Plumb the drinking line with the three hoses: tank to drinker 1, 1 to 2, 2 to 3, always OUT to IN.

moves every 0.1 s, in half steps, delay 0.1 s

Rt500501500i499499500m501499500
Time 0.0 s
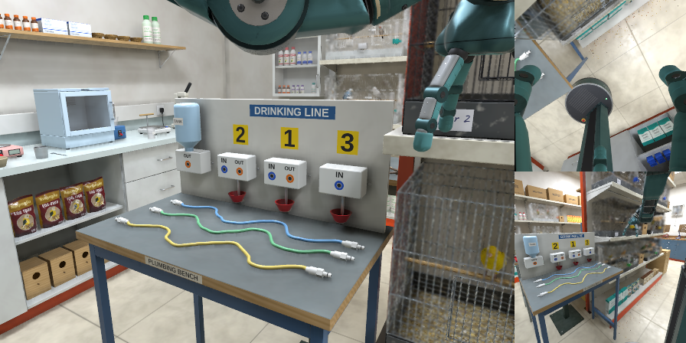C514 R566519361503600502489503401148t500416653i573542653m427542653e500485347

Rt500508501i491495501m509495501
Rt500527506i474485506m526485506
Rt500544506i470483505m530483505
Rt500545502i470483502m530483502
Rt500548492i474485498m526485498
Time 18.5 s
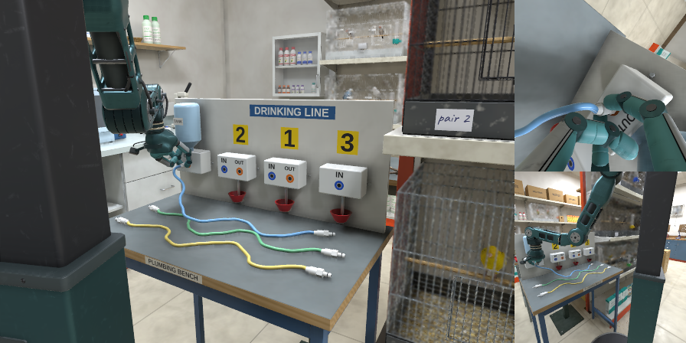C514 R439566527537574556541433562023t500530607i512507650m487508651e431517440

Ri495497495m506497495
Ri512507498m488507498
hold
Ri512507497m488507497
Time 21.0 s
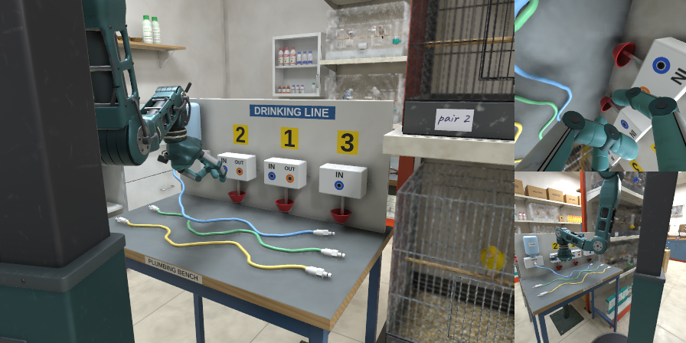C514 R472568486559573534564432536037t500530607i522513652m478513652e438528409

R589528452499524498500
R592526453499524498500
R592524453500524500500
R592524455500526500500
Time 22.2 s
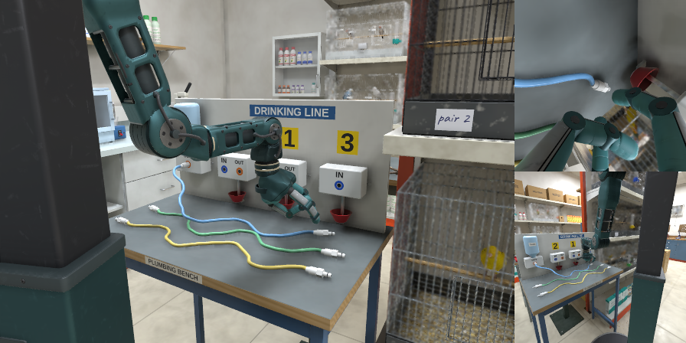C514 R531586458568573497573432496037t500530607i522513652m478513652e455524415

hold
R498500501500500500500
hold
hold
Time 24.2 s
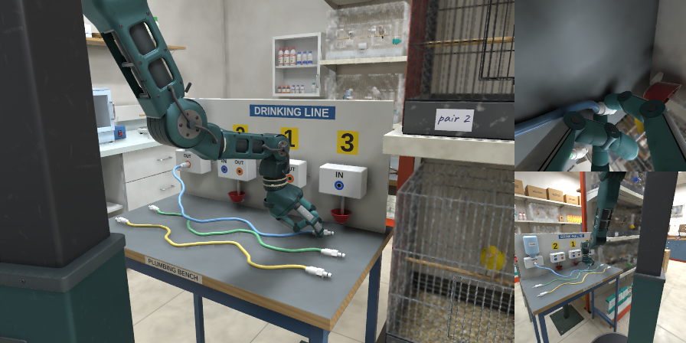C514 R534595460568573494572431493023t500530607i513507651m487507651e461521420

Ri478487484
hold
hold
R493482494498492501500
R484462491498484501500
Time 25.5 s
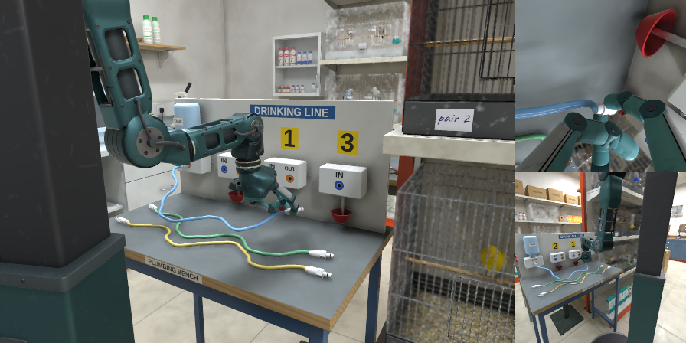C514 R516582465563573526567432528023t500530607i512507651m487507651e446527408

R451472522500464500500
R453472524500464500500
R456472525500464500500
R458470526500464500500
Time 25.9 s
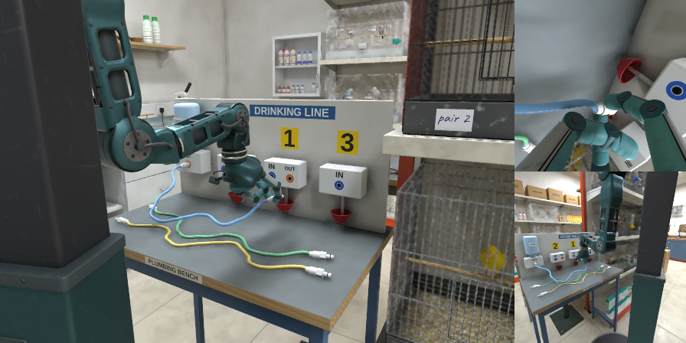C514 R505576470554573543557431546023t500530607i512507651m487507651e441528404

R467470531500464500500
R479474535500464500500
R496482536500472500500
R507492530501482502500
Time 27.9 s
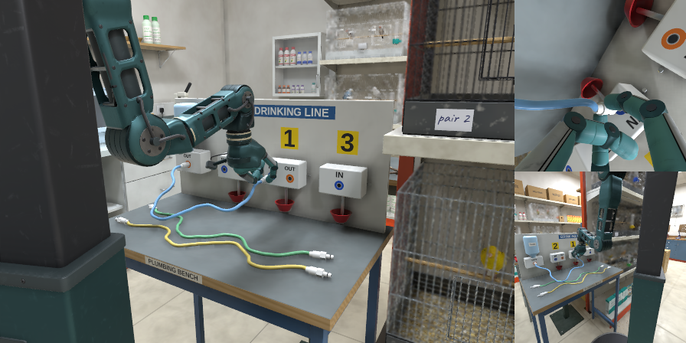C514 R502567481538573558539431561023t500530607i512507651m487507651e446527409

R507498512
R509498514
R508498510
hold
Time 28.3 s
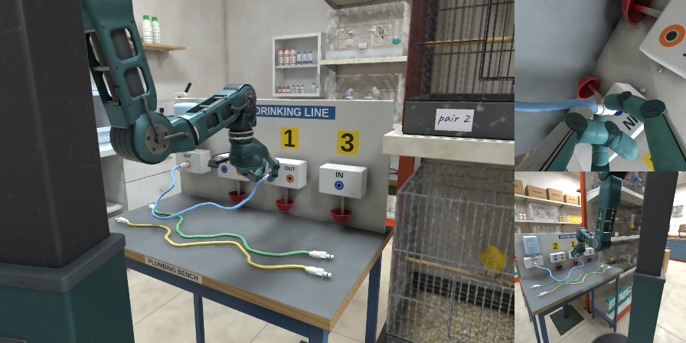C514 R503566483537573557540432561023t500530607i512507650m487507651e447526411

hold
hold
R513498517
R519498529
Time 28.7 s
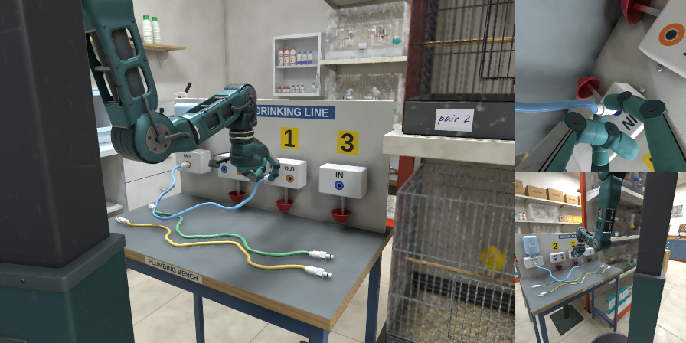C514 R504566484537573557540432561023t500530607i512507650m487507651e448526412

R524496536
R526498542
R524500536
R521498533
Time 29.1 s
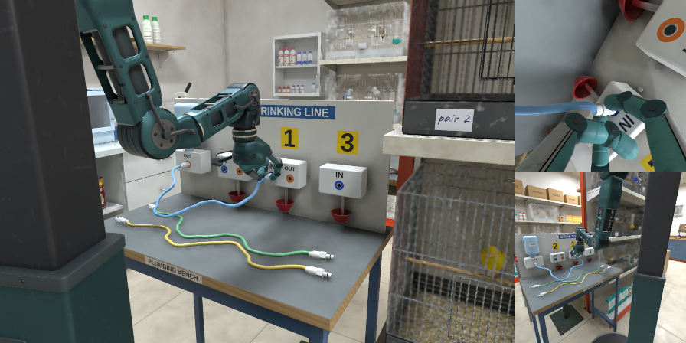C514 R505566485537574556540433562022t500530607i512507650m487507650e450525415

R511498519
R504498505
R499498498
R495498493
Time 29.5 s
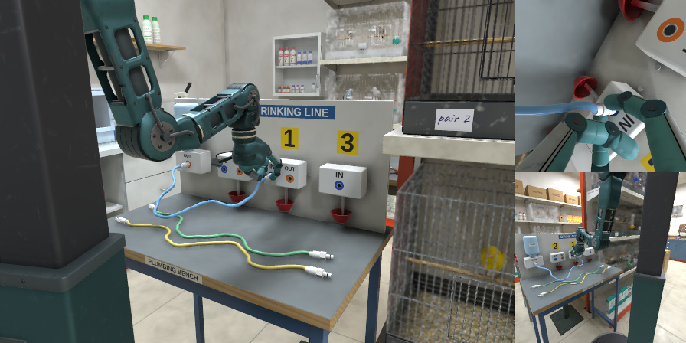C514 R505566485537573557540432561023t500530607i512507650m487507650e449526414

R495498493
hold
hold
Ri510506498m489506499
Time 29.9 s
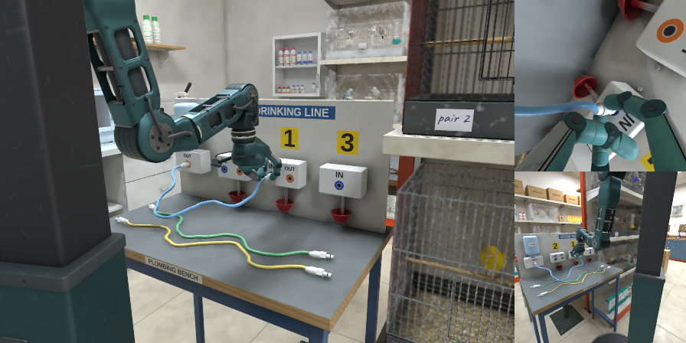C514 R505566485538573558539431561023t500530607i512507650m487508651e448526413

Ri512507498m488507498
Ri512507497m488507497
Ri512507501m490506500
Ri503502504m498501503
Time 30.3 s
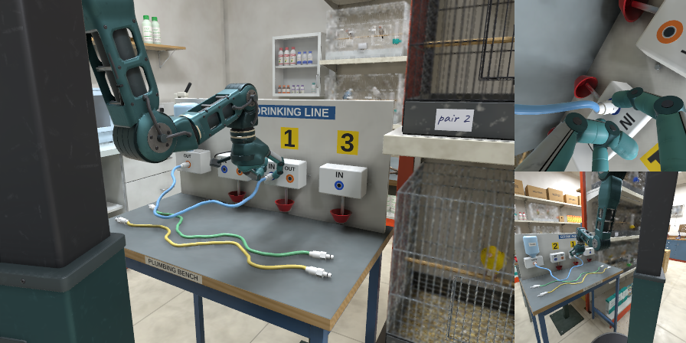C514 R504566484538573558539431561039t500530607i523513647m476514648e448526412

Ri499499505m502499504
Ri496498503m504498503
Ri496498501
Rm502499500
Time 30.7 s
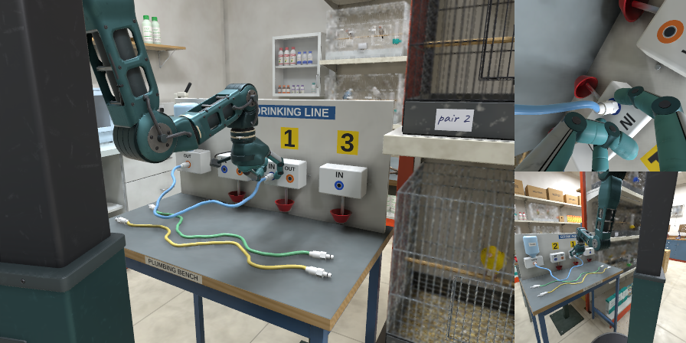C514 R504566484538573558539431561040t500530607i524514652m476514652e448526412

hold
hold
hold
R493488486500508500500
R487478471502518499500
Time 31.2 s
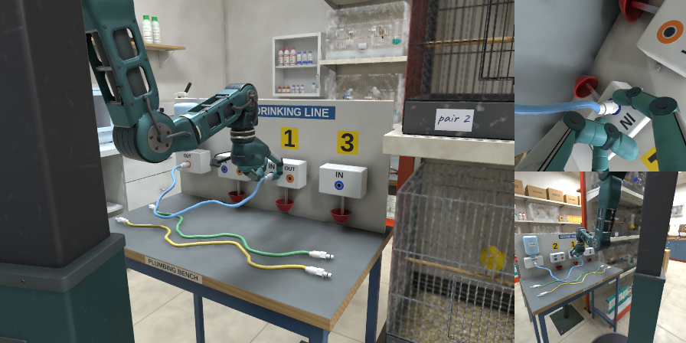C514 R504566484538573558539431561038t500530607i522513652m477513652e448526412

R491476459502528499500
R499480451502532499500
R510492447502534499500
R519504448500536500500
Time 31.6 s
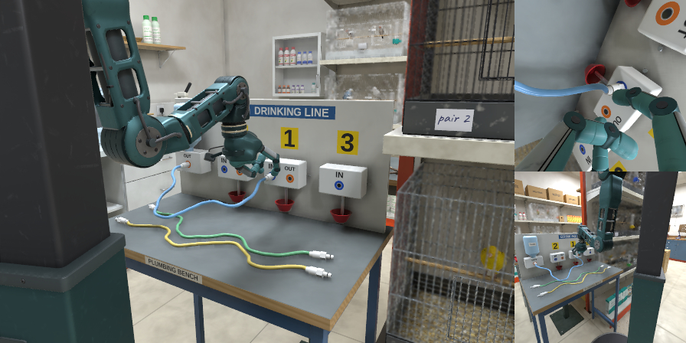C514 R503561476548572551550430552038t500530607i522513652m477513652e444527407

R524510449501536502500
R527516447501534502500
R529522445500534500500
R529526445498536501500
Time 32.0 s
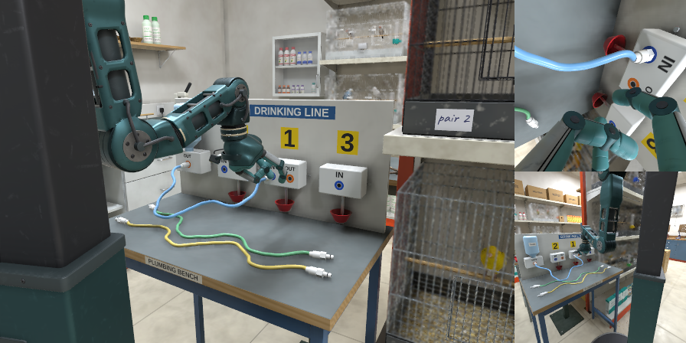C514 R508563464559572537562431536038t500530607i522513652m477513652e441528403

R529528447498536501500
R530530448498536501500
R531530450499534503500
R531530452501534502500
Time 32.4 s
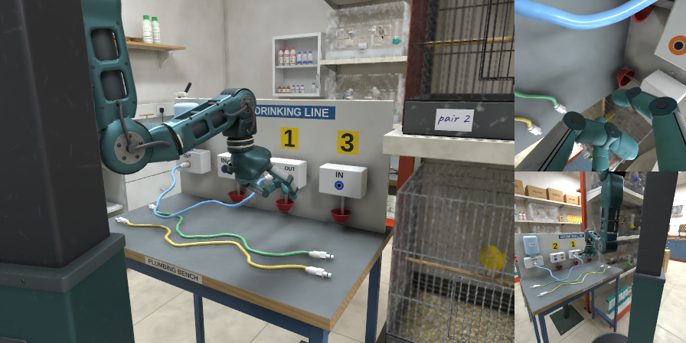C514 R515569451566573519570431519038t500530607i522513652m477513652e440528401

R530532455500536500500
R528532455500536500500
R529532457500534500500
R528536460498534501500
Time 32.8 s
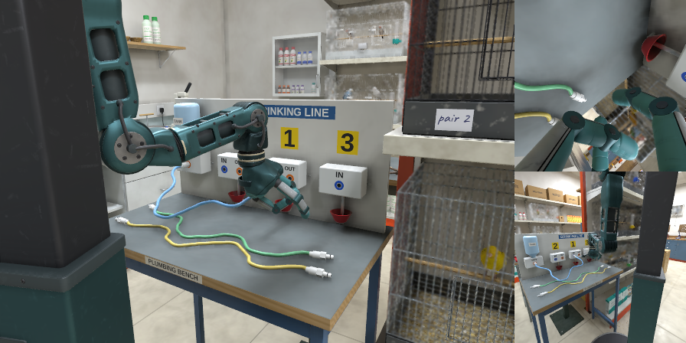C514 R521576441568573501573432500038t500530607i522513652m477513652e441528402

R524538466498536501500
R520538473500534500500
R513532484499526498500
R506524493500518500500
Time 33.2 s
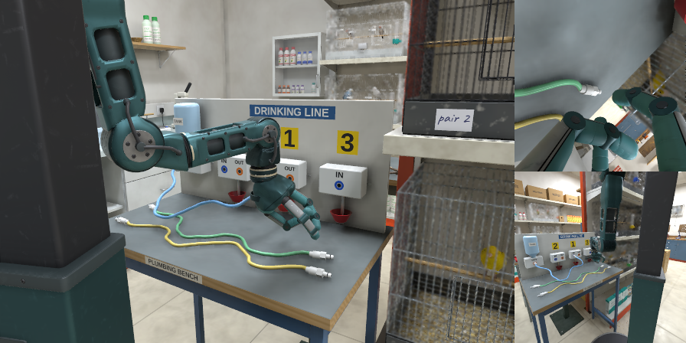C514 R527585432566573483571432481038t500530607i522513652m477513652e446528404

R502512499500510500500
hold
hold
hold
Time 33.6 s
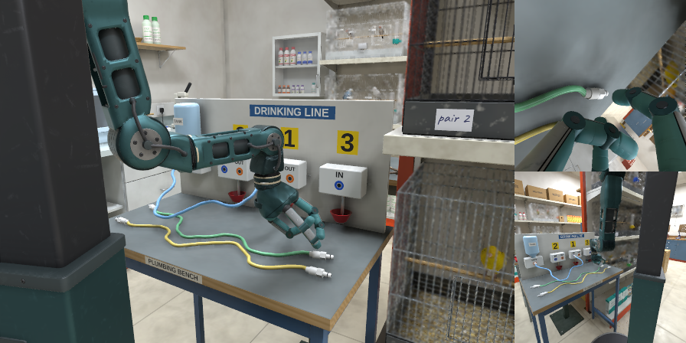C514 R528588431564573477569432475038t500530607i522513652m477513652e447527405

R499516498
R499532498
R499536498
R500532500
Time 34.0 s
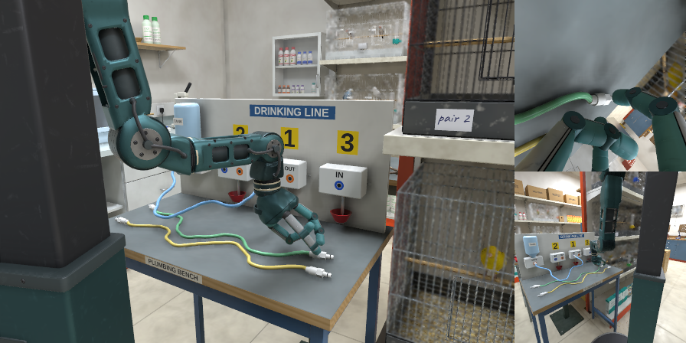C514 R528592431564573477569432475038t500530607i522513652m477513652e448527405

R500518500
hold
R500500500
hold
Ri491495501m509495501
Ri480489494m520489494
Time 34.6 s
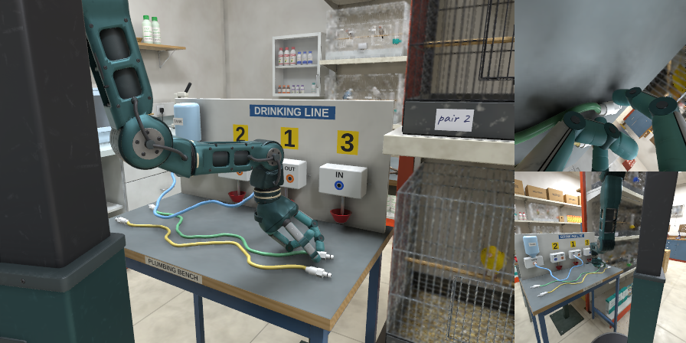C514 R528596431564573477569432475038t500530607i522513652m477513652e448527405

Ri479488492m521488492
Ri477487486m523487487
Ri476486483m524486483
hold
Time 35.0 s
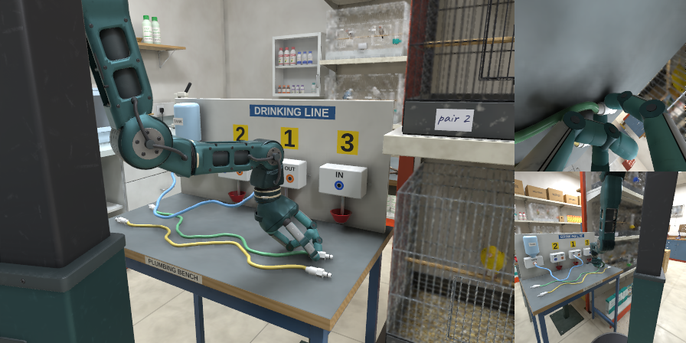C514 R528595431564573477568431475023t500530607i513508652m487508651e448527405

hold
hold
hold
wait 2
R496482501501492502500
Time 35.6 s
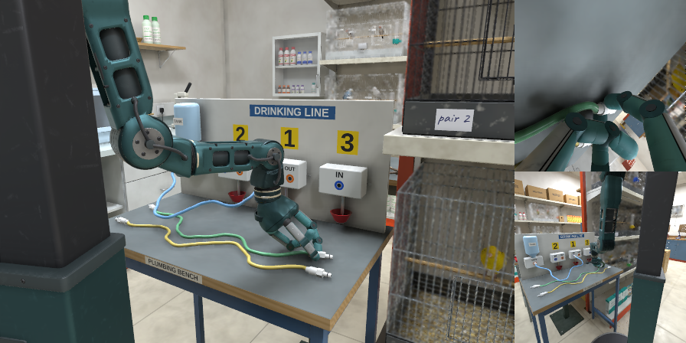C514 R528595431565573477568431475023t500530607i513507651m487507651e448527405

R493462505501482502500
R491452510500474500500
R485454516500468500500
R480462522500464500500
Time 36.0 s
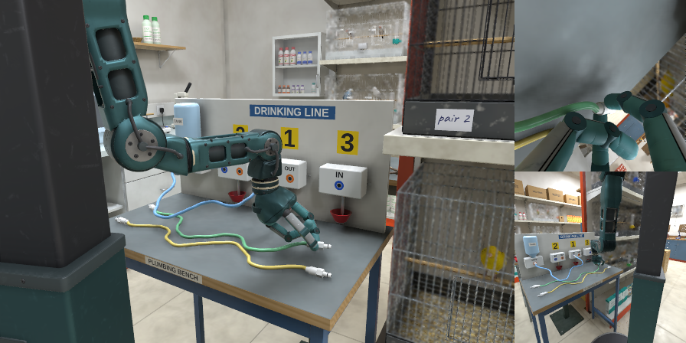C514 R527589432566573485571432483023t500530607i513507651m487507651e445528403

R478472527500464500500
R478478532500466500500
R478480532500466500500
R478482532500464500500
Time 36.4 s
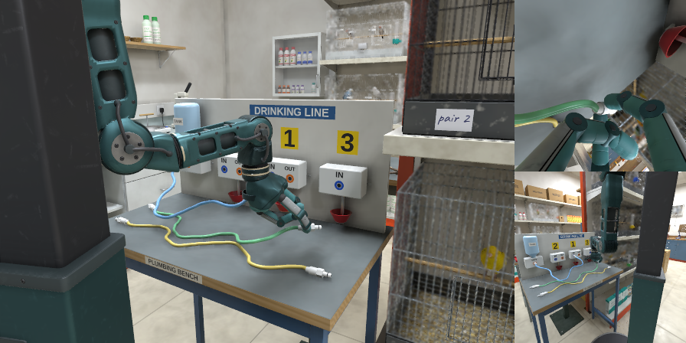C514 R522582439568573503573432503023t500530607i513507651m487507651e441528401

R478484532500464500500
R478482532499464498500
R475484531499464498500
R475484531500464500500
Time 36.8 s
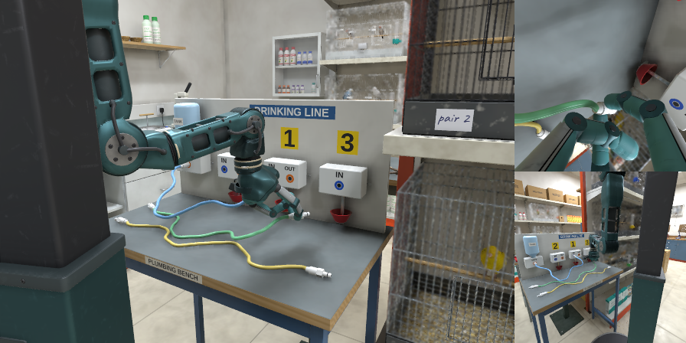C514 R517578446565573521570432522023t500530607i513507651m487507651e438528400

R478484532500466500500
R479484535500466500500
R480482539500464500500
R485480546500464500500
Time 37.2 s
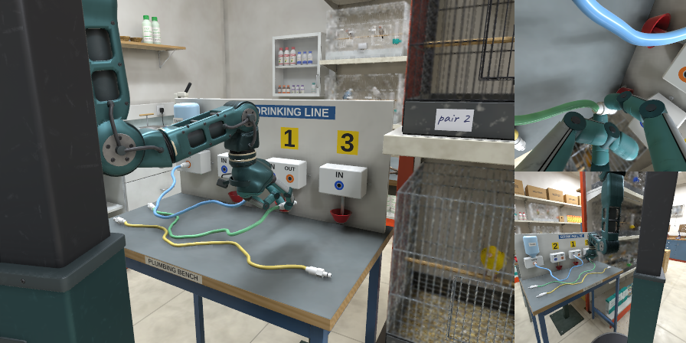C514 R512574454557573537561432540023t500530607i513507651m487507651e438528399

R491482550500464500500
R499484556502464499500
R506486557501466502500
R511490547501474502500
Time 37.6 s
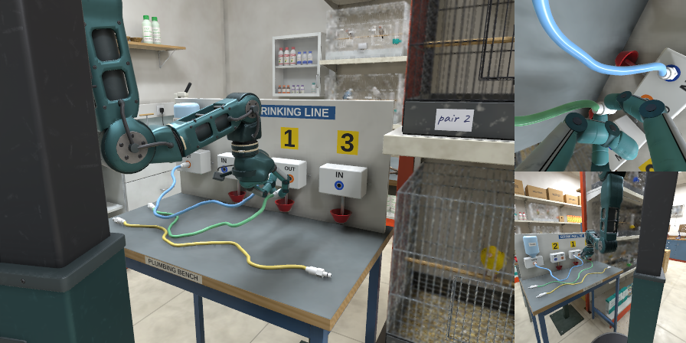C514 R509570465545572552547431555023t500530607i513507651m487507651e442528403

R514496531500484500500
R508498516500492500500
hold
hold
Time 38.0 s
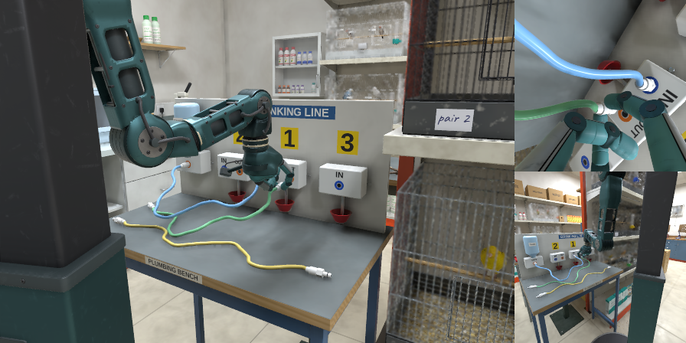C514 R511569473537573558540431561023t500530607i513507651m487507651e448527408

R499500498
R502500499
R508492497
R514484497
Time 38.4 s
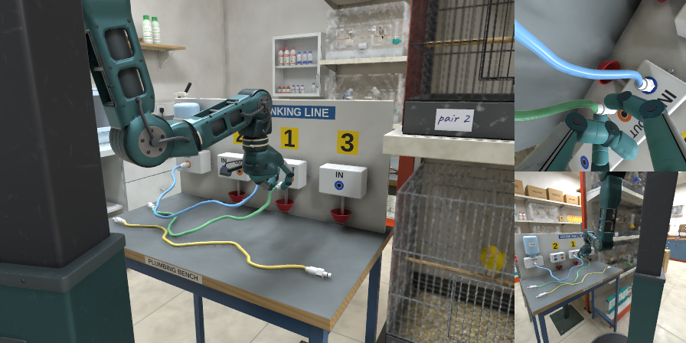C514 R511569473537573558540431561023t500530607i513507651m487507651e448527408

R513486500
R508492504
R504498505
R503500508
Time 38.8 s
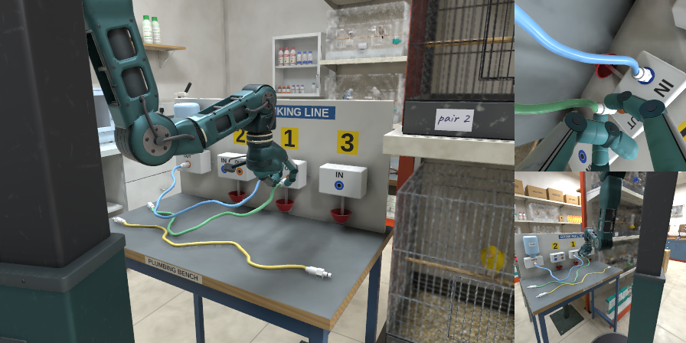C514 R514567473537573558540431561023t500530607i513507651m488507651e450526409

R503500509
R505498509
R508498510
R509498514
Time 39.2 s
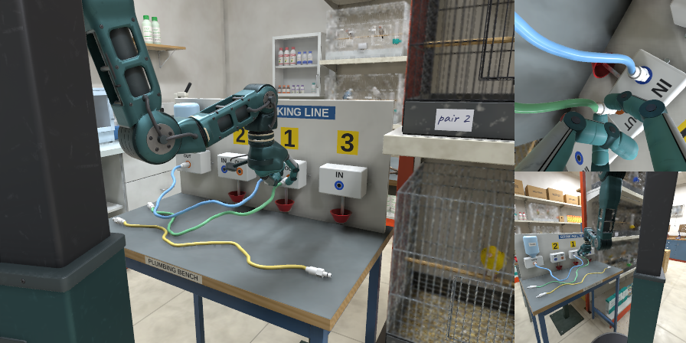C514 R515566474537573558540431561023t500530607i513507651m488507651e451526410

hold
hold
R507498508
hold
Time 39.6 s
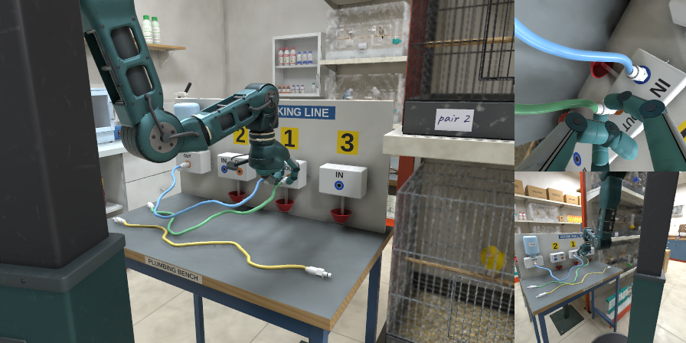C514 R515566475537573558540432561022t500530607i513507651m488507651e452526411

R507498508501500497500
R508498510
R516498520
R524498531
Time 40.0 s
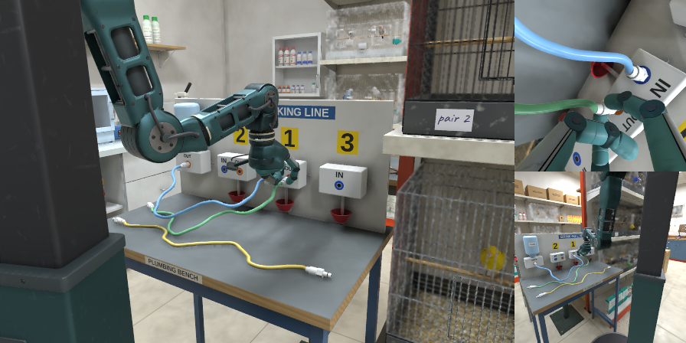C514 R515566475537573558540432561022t500530607i513507651m488507651e452526411

R527500537
R529496543
R530498542
R527498539
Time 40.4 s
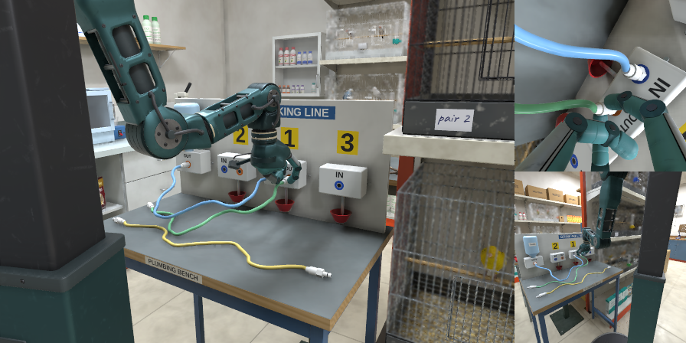C514 R516566477536574557540433562022t500530607i512507650m488507650e455525414

R516500520
R507500506
R501500497
R497500492
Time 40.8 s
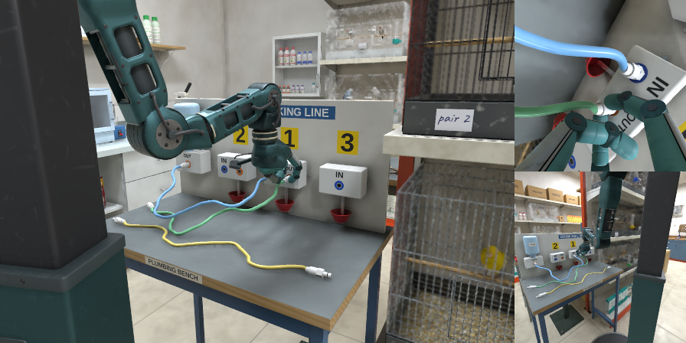C514 R517566478537573558539432561023t500530607i513507650m488507650e454525413

hold
R498500494
hold
hold
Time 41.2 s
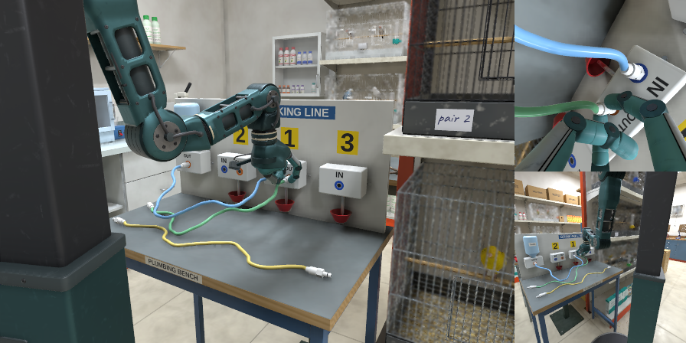C514 R516566477537572558539431561023t500530607i513507651m487507651e453525412

Ri494496495m506497495
Ri512507498m488507498
hold
Ri512507497m488507497
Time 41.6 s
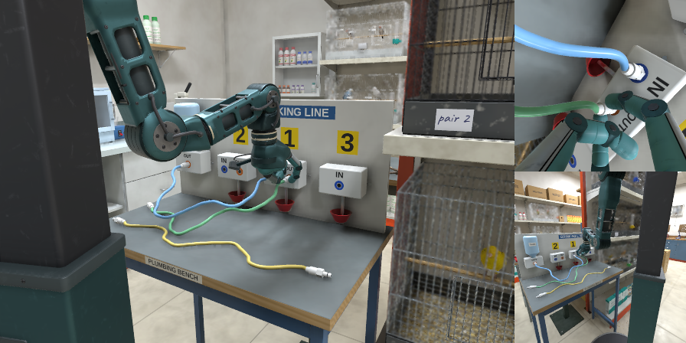C514 R516566477537572558539431561025t500530607i515508650m486508649e453525412

Ri507504502m493504502
Ri501500503m499500503
Ri497498504m502499504
Rm504498502
